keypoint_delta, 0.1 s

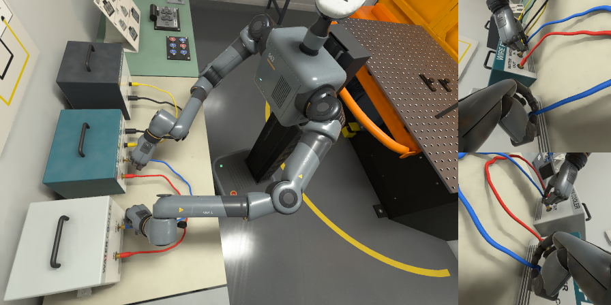R -228 830 400, -50 86 11, -20 1 -98, 0, tips 16 31 108, 24 49 108, 6 45 63, -14 43 56. L -185 828 149, -39 88 -27, 52 -3 -85, 0, tips 15 -35 108, 24 -52 110, 6 -45 63, -14 -43 56. Base. Camera 1719, 16 86 49, 98 -18 0

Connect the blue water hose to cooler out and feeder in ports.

R490500499502500505500500496t502513494i499490493m500500500r500500500 L491499498500500500500500500t503489495i499511493m500500500r500500500
